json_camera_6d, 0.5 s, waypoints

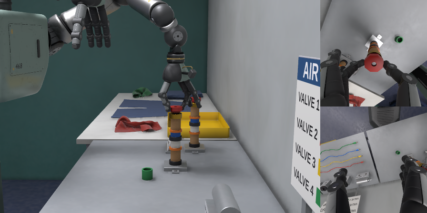R -175 -160 939, 0 98 18, 21 -17 96, 126, tips 0 -75 145, 23 74 147, 0 74 147, -23 74 147. L 53 -1 1294, 1 98 18, -85 10 -52, 39, tips 0 30 145, 23 -82 144, 0 -27 146, -23 -78 145. Base. Camera 445, 0 -98 -18
{"right": {"position": [-0.175, -0.160, 0.939], "rotation": [-0.979, -0.036, 0.202, 0.205, -0.174, 0.963], "gripper": 0.126, "thumb": [0.000, -0.075, 0.145], "index": [0.023, 0.074, 0.147], "middle": [0.000, 0.074, 0.147], "ring": [-0.023, 0.074, 0.147]}, "left": {"position": [0.053, -0.001, 1.294], "rotation": [0.533, 0.146, -0.833, -0.846, 0.100, -0.524], "gripper": 0.039, "thumb": [0.000, 0.030, 0.145], "index": [0.023, -0.082, 0.144], "middle": [0.000, -0.027, 0.146], "ring": [-0.023, -0.078, 0.145]}, "base": [0.000, 0.000, 0.000]}

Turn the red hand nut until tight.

{"right": {"position": [-0.175, -0.159, 0.939], "rotation": [-0.979, -0.035, 0.202, 0.205, -0.173, 0.963], "gripper": 0.126, "thumb": [0.000, -0.075, 0.145], "index": [0.023, 0.074, 0.147], "middle": [0.000, 0.074, 0.147], "ring": [-0.023, 0.074, 0.147]}, "left": {"position": [0.053, -0.001, 1.293], "rotation": [0.696, 0.124, -0.707, -0.718, 0.131, -0.683], "gripper": 0.045, "thumb": [0.000, 0.034, 0.145], "index": [0.023, -0.082, 0.144], "middle": [0.000, -0.031, 0.146], "ring": [-0.023, -0.079, 0.145]}, "base": [0.000, 0.000, 0.000]}
